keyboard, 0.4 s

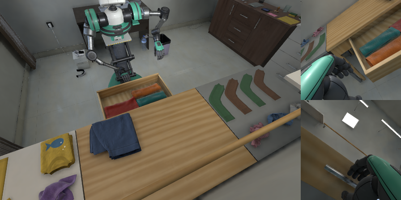R -199 1023 998, 39 43 -82, 17 -90 -39, 38, tips 15 21 124, 21 73 125, 4 73 125, -13 74 122, -28 76 109. L 71 832 1158, -6 99 -10, -41 7 91, 56, tips 15 -11 124, 21 -82 126, 4 -82 125, -12 -82 122, -28 -85 109. Base. Camera 1738, 1 80 61, 100 -1 0

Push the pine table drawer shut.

R> x13 thumb 0 7 0 index 0 -9 1 middle 0 -8 0 ring 0 -10 0 little 0 -9 0
